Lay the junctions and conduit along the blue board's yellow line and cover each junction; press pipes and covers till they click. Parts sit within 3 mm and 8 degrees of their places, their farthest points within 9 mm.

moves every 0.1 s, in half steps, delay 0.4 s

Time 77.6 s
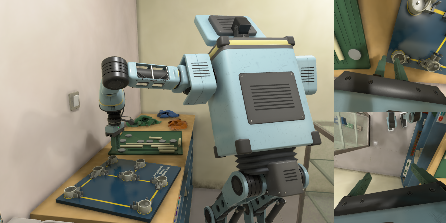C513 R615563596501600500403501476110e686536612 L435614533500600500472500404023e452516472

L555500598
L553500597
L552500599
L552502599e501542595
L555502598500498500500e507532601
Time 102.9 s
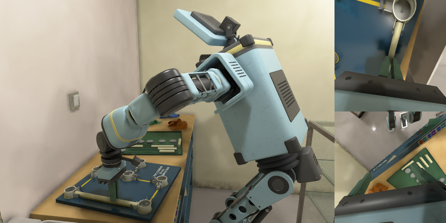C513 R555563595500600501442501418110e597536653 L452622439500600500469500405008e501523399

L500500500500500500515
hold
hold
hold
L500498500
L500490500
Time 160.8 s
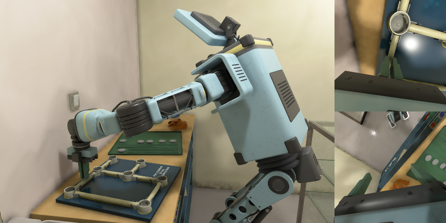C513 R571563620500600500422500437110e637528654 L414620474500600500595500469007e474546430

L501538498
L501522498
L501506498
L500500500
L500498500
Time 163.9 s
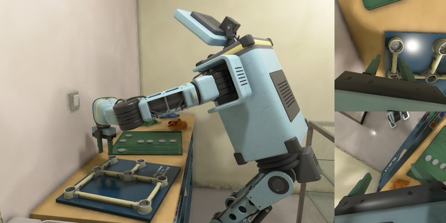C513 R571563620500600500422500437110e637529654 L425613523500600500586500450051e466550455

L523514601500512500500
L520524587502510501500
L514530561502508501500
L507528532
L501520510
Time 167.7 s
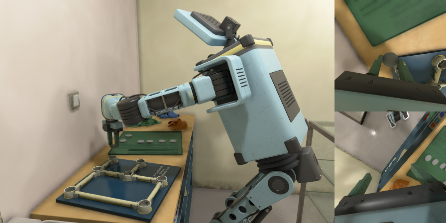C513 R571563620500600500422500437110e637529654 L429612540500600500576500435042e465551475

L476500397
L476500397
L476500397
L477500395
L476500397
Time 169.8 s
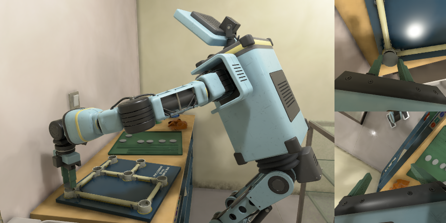C513 R571563620500600500422500437110e637529654 L407616453499600500576500435042e477543424

L500512500
L500508500500500500510
hold
hold
hold
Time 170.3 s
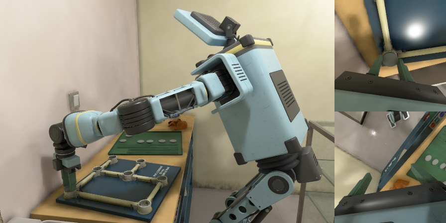C513 R571563620500600500422500437110e637529654 L407619454500600500576500435042e476544425

hold
L500492500
L500488500500500500466e498488499
L500490500
hold
hold
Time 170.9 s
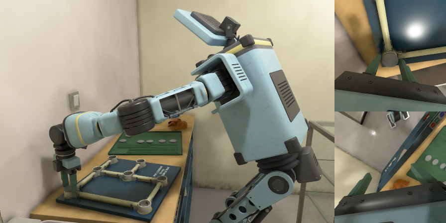C513 R571563620500600500422500437110e637529654 L407620454500600500576500435052e476545426

hold
hold
L499502502
L500512500
L500524500
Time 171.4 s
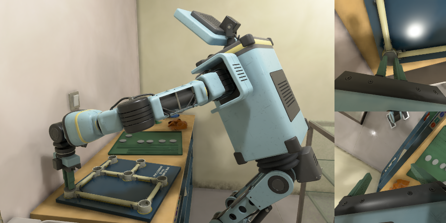C513 R571563620500600500422500437110e637528654 L407618454500600500576500435018e476543426

L501532498
L501540498
L501542498
L501538498
L501524498
L501510498
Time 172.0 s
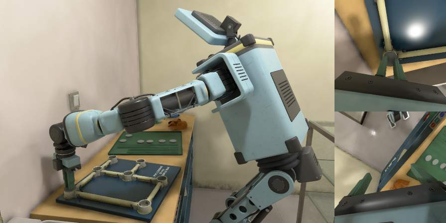C513 R571563620500600500422500437110e637528654 L407619454499600501577501436018e476543426

L501504498
L501502498
hold
hold
hold
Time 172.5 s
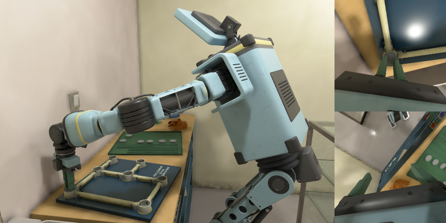C513 R571563620500600500422500437110e637528654 L407619454500600500576501436018e476543426

L500500500500500500534
hold
hold
hold
hold
hold
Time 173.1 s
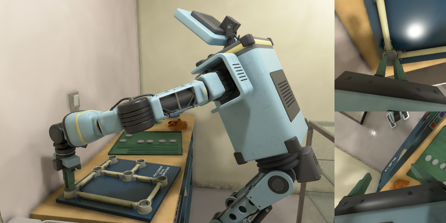C513 R571563620500600500422500437110e637528654 L407619454499600500576501435027e476543426

L500494500
L500482500
L508474514
L522474538
L535482564
L545492583
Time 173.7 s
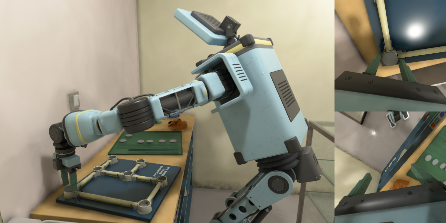C513 R571563620500600500422500437110e637528654 L407618454499600500576501435052e476543426

L551498593
L554500595
L554500595
L552502594
L551502593e481510533
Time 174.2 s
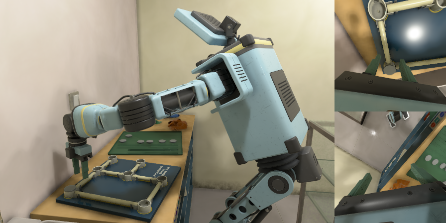C513 R571563620500600500422500437110e637528654 L414613466499600500576501435052e477541424

L552500594e480510539
L552500594e479512545
L552500594e480518551
L552502594e482522556
L552500594e482520561
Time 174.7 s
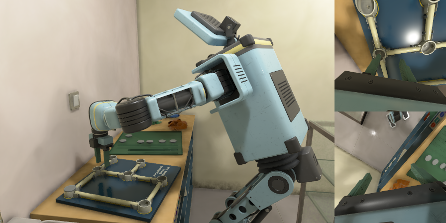C513 R571563620500600500422500437110e637528654 L428613491500600500576500435052e474544430

L552500594
L552500594
L552500594
L552500594
L552500594
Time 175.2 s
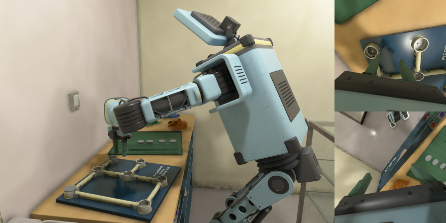C513 R571563620501600500422500437110e637528654 L444613519500600500576500435052e469549444

L552500594
L552502594
L554500595
L554500595
L552500594
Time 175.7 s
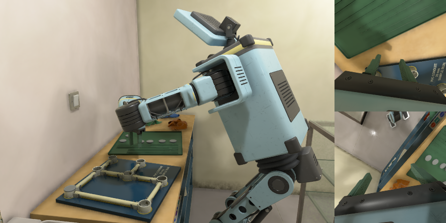C513 R571563620500600500422500437110e637529654 L459613544500600500576500435052e466554465

L552500594
L552500594
L553502592
L552506591
L547514584
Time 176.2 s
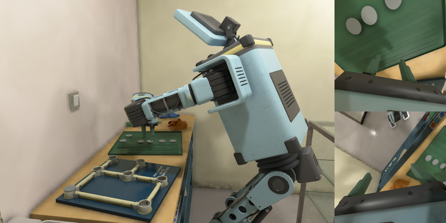C513 R571563620501600500422500437110e637529654 L472613567500600500576500435052e470557490

L538524570
L528528548
L514526524
L505518507
L502508501
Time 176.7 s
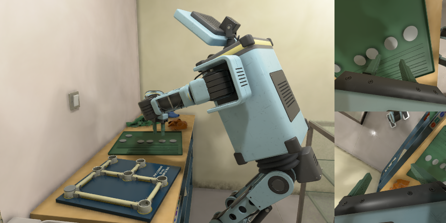C513 R571563620500600500422500437110e637529654 L487615593501600500576499435052e481557514

hold
hold
L500510500
L501520503
L503528502
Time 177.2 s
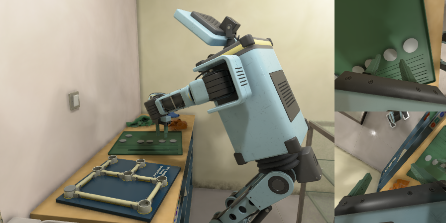C513 R571563620500600500422500437110e637529654 L490620598500600500576500435052e487558521

L502528501
L500524500
L500516500
hold
hold
L500500500499500502479
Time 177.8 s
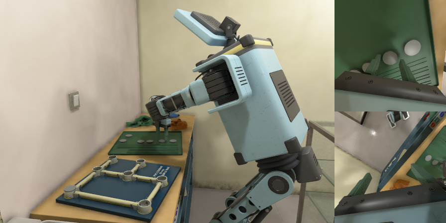C513 R571563620500600500422500437110e637529654 L491625598500600500576500435052e489560522

hold
hold
hold
hold
hold
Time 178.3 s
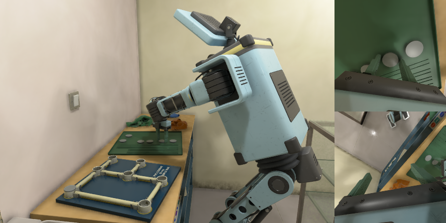C513 R571563620500600500422500437110e637529654 L491627598500600500576500435047e489561522

L500486500
L500470500
L497452489
L492440473
L482444442
L475460415
L470480398
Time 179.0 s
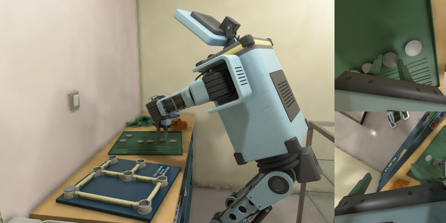C513 R571563620500600500422500437110e637529654 L491625598500600500576500435042e488560522

L469494393
L469500393
L469500393
L472502392
L472502392
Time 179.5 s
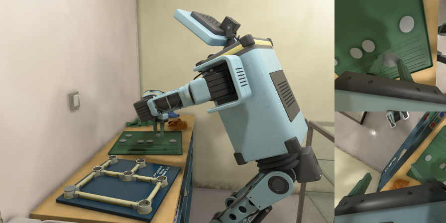C513 R571563620500600500422500437110e637529654 L486612581499600500576501435042e475557505

L471500394
L469500393
L468500394
L470500395
L471500394
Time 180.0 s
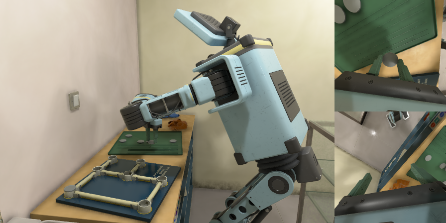C513 R571563620500600500422500437110e637529654 L477612553499600500576501435042e467557476

L471500394
L471500394
L471500394
L468500394
L470502395499500497500
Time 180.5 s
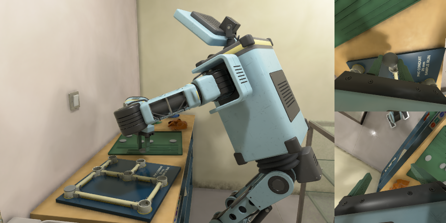C513 R571563620500600500422500437110e637529654 L470612527499600500576500435042e469552447

L474506407
L479510424
L486512451
L492514473
L497510489
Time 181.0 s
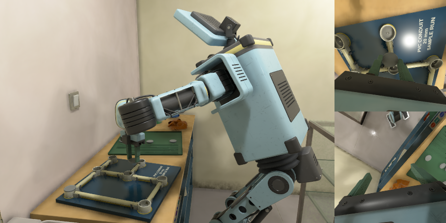C513 R571563620500600500422500437110e637529654 L461612498500600500576500435042e478542422

hold
hold
L500500500
hold
L500506500
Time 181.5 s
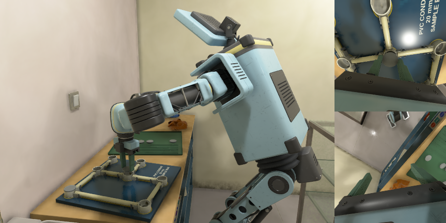C513 R571563620500600500422500437110e637529654 L457615484500600500576500435042e484538415

L503512499
L503518499
L500518500
L499512502
L499506502502500501510
L500504500
L500504500500500500500
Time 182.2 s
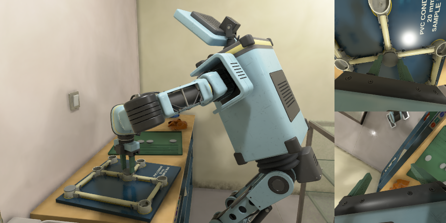C513 R571563620500600500422500437110e637529654 L457617483500600500576499435042e484539415

hold
L500498500
L500492500
L500486500
L500488500
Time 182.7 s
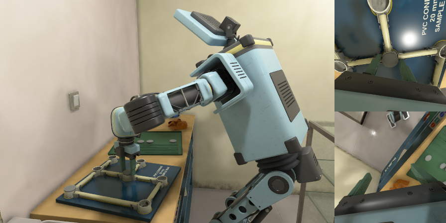C513 R571563620500600500422500437110e637529654 L457620483500600500576500435052e483540415

hold
hold
L500500500500500500466
hold
hold
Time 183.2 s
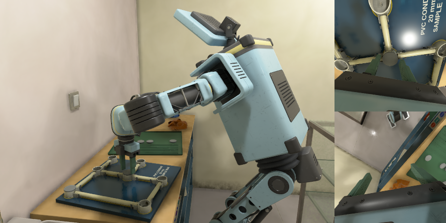C513 R571563620500600500422500437110e637529654 L457618483500600500576500435052e484539415

hold
hold
hold
L500502500
L500512500
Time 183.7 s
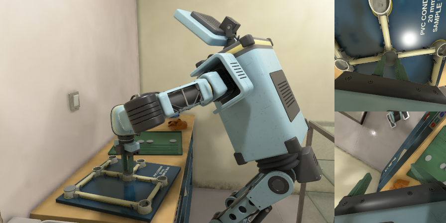C513 R571563620500600500422500437110e637529654 L457618483500600500576500435026e484539415

L500524500
L501528498
L501536498
L501536498
L501534498
R496500500 L501522498
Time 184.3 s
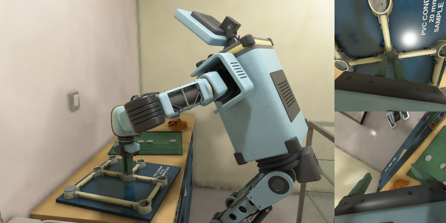C513 R571563620500600500422500437110e637528654 L457619484499600500576501435018e483539415

L501508498
L501504498
L501500498
hold
L500500500
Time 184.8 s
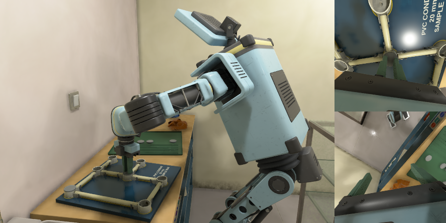C513 R571563620500600500422500437110e637529654 L457619484500600501576501435018e484540415

hold
hold
L500500500500500500534
hold
hold
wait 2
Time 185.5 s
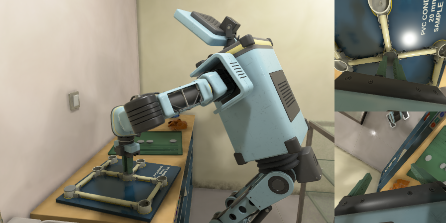C513 R571563620500600500422500437110e637529654 L457619483500600500576500435018e484540415

hold
L500492500
L500480500
L506474517
L518476545e482508524
L530484572e468518544
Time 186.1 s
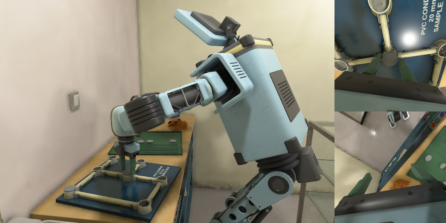C513 R571563620500600500422500437110e637529654 L457619483500600500576500435052e484539415

L537494592
L543500603
L544500605
L543500603
L543500603
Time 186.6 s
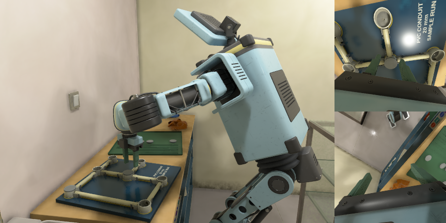C513 R571563620500600500422500437110e637528654 L461613492500600500576500435052e480541419

L545500604e472530602
L543500603
L543500603
L545500604
L545500604
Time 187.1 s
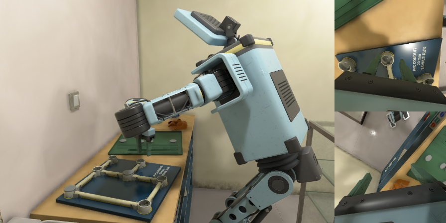C513 R571563620500600500422500437110e637528654 L473613519500600500576500435052e471552442

L543500603
L543502603
L543502603
L543500603
L545500604
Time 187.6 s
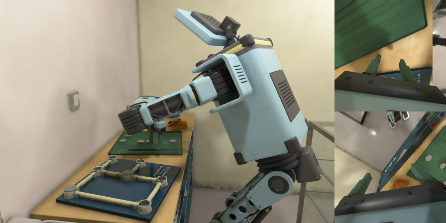C513 R571563620501600500422500437110e637528654 L484613544501600500576499435052e468559471

L545502604502500501500
L543504603
L539512593
L533524576
L522530554
